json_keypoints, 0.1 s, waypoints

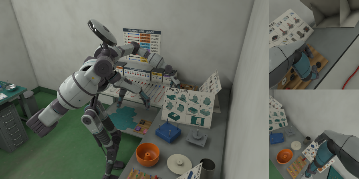R 348 -579 574, 1 0 -100, 100 0 1, 119, tips 21 -14 152, 30 130 154, 6 130 155. L 674 473 43, 0 0 -100, -77 64 0, 19, tips 24 -31 133, 25 -85 135, 8 -54 93. Base. Camera 460 -1360 1127, -11 86 -51, 99 11 -3
{"right": {"points": [347.1, -579.8, 693.9, 278.3, -579.5, 573.5, 417.3, -579.3, 574.4], "thumb": [21.3, -13.6, 151.9], "index": [29.9, 129.6, 153.6], "middle": [5.8, 130.3, 154.5]}, "left": {"points": [673.3, 473.6, 163.4, 658.8, 485.9, 43.3, 688.4, 461.1, 43.4], "thumb": [24.2, -30.8, 133.2], "index": [25.3, -85.4, 135.3], "middle": [8.4, -54.4, 93.1]}, "base": [0.0, 0.0, 0.000]}

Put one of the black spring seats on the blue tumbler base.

{"right": {"points": [348.3, -580.1, 693.3, 278.7, -580.1, 573.3, 417.7, -580.2, 573.2], "thumb": [21.2, -13.5, 151.9], "index": [30.0, 129.5, 153.6], "middle": [5.7, 130.2, 154.5]}, "left": {"points": [666.0, 469.8, 139.5, 652.3, 481.8, 19.3, 681.7, 457.2, 19.6], "thumb": [24.1, -30.7, 132.6], "index": [25.4, -86.0, 134.8], "middle": [8.3, -53.6, 92.9]}, "base": [0.5, 0.2, 0.000]}
